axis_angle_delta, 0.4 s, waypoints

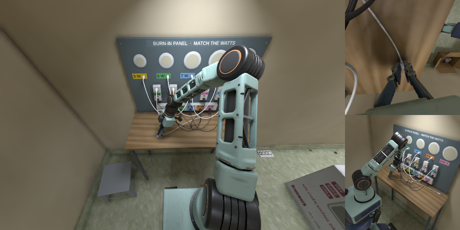R 448 209 25, -13 36 -93, -94 -33 0, 11. Base. Camera 0 133 683, 69 -1 -72, -2 -100 0

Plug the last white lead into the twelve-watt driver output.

position: -0.1 -0.1 0.7; rotation: -0.46 -0.88 -0.10 0.1; gripper: 0.0
base: 0.0 0.0 0.0
